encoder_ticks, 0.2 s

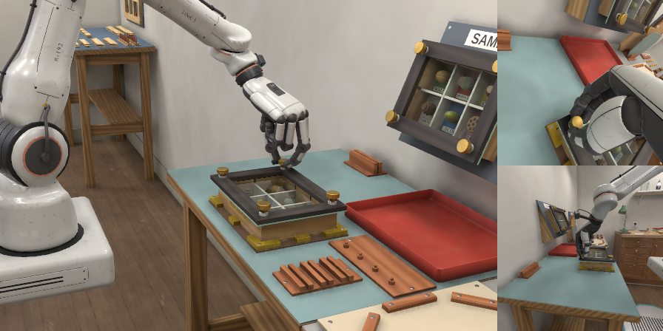R joints -21 15 108 -62 65 82, 620 82 93, 0 0 -100, 59 -81 0, 16, tips 21 49 176, 33 87 178, 9 86 178, -14 57 89, -30 57 80. Torso joints 469. Base. Camera 14 -1145 555, 37 87 -33, 92 -39 1
1811,2216,3272,1341,2792,2981,16,21,49,176,33,87,178,9,86,178,-14,57,89,-30,57,80,469,0,0,2048

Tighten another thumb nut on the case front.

1796,2315,3132,1322,3043,3072,1,23,69,170,32,77,175,9,76,174,-14,57,85,-29,58,77,469,0,0,2048
